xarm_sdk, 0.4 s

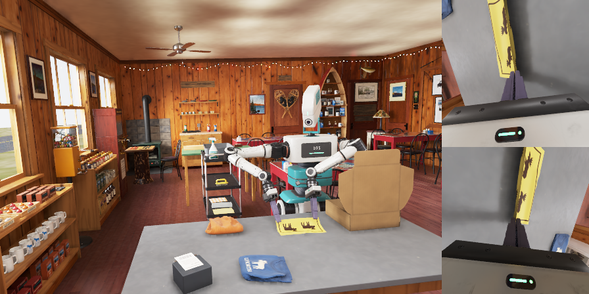R 426 -351 47, 49 14 -86, 87 0 50, 2. L 425 -138 47, 49 -14 -86, -87 0 -50, 2. Base. Camera 1912 -830 672, -98 12 -13, 12 99 -4
right.set_servo_cartesian([426.3, -351.2, 47.2, 149.8, -6.8, 94.0])
right.set_gripper_position(13)
left.set_servo_cartesian([424.9, -138.4, 46.6, -149.9, -7.0, -93.9])
left.set_gripper_position(12)
base.move(0.0, 0.0, 0.0)

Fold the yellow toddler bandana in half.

right.set_servo_cartesian([400.0, -351.7, 25.5, 151.1, -7.3, 94.0])
right.set_gripper_position(34)
left.set_servo_cartesian([398.0, -139.0, 24.8, -151.0, -7.0, -93.8])
left.set_gripper_position(0)
base.move(-0.1, 0.0, 0.0)
